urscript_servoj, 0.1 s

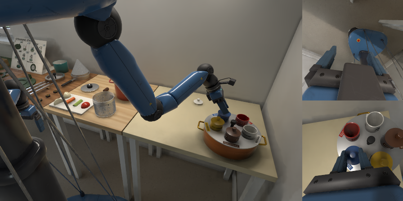R joints 52 21 92 -28 -90 -132, 339 -708 142, -15 -55 -82, -96 27 0, 35. L joints 12 -32 138 0 -106 -12, 231 248 63, 0 0 -100, 0 -100 0, 94. Torso joints 677. Base. Camera -376 -369 627, 85 4 -53, 5 -100 1
servoj([0.8994, 0.3647, 1.6072, -0.4828, -1.5783, -2.3005]) # right
rq_move(160) # right
servoj([0.2063, -0.5584, 2.4099, -0.0027, -1.8532, -0.2083]) # left
rq_move(0) # left
set_torso([0.677])
set_base([0.000, 0.000, 0.0000])

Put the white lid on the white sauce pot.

servoj([0.8990, 0.3755, 1.6451, -0.4802, -1.6182, -2.3298]) # right
set_base([0.000, 0.000, -0.0001])
